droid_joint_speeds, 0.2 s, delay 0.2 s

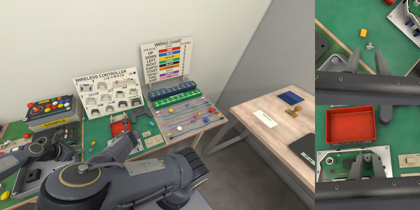R joints -78 71 -62 133 -46 -17 102, 414 -111 863, 56 -15 -81, -25 -97 0, 19. L joints 25 39 25 107 -14 27 -63, 490 144 880, 20 -46 -86, -92 -40 1, 30. Torso joints 516. Base. Camera 35 -45 1528, 53 -40 -75, -60 -80 0

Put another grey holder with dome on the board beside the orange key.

[-0.01, -0.11, -0.01, 0.00, -0.06, 0.08, -0.01, 0.69, -0.08, 0.10, -0.07, 0.01, -0.04, -0.12, 0.04, 0.73, 0.000, 0.000, 0.000, 0.00]
